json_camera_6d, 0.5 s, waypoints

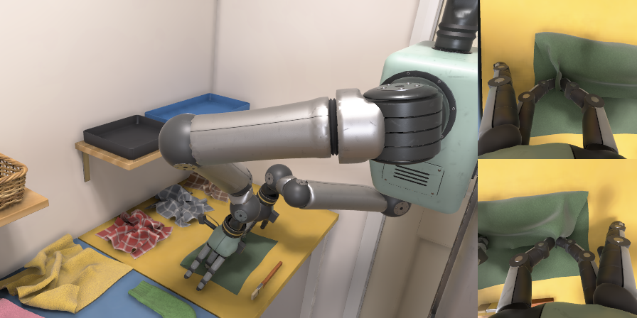R 20 224 1245, -39 74 55, 54 -30 78, 0, tips 0 -13 145, 23 87 142, 0 3 148, -23 77 145. L -76 291 1129, -39 73 56, 50 -34 80, 0, tips 0 12 146, 23 -83 144, 0 -4 147, -23 -87 141. Base. Camera 1549, 8 -91 -41
{"right": {"position": [0.020, 0.224, 1.245], "rotation": [-0.744, -0.605, 0.283, 0.544, -0.302, 0.783], "gripper": 0.000, "thumb": [0.000, -0.013, 0.145], "index": [0.023, 0.087, 0.142], "middle": [0.000, 0.003, 0.148], "ring": [-0.023, 0.077, 0.145]}, "left": {"position": [-0.076, 0.291, 1.129], "rotation": [-0.774, -0.589, 0.234, 0.499, -0.338, 0.798], "gripper": 0.000, "thumb": [0.000, 0.012, 0.146], "index": [0.023, -0.083, 0.144], "middle": [0.000, -0.004, 0.147], "ring": [-0.023, -0.087, 0.141]}, "base": [0.000, 0.000, 0.000]}

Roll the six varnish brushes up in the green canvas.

{"right": {"position": [0.020, 0.223, 1.246], "rotation": [-0.744, -0.605, 0.284, 0.545, -0.303, 0.782], "gripper": 0.000, "thumb": [0.000, 0.006, 0.137], "index": [0.023, 0.089, 0.139], "middle": [0.000, -0.024, 0.131], "ring": [-0.023, 0.078, 0.145]}, "left": {"position": [-0.078, 0.295, 1.129], "rotation": [-0.774, -0.589, 0.232, 0.497, -0.340, 0.798], "gripper": 0.000, "thumb": [0.000, -0.018, 0.129], "index": [0.023, -0.088, 0.141], "middle": [0.000, 0.033, 0.120], "ring": [-0.023, -0.086, 0.142]}, "base": [0.000, 0.000, 0.000]}
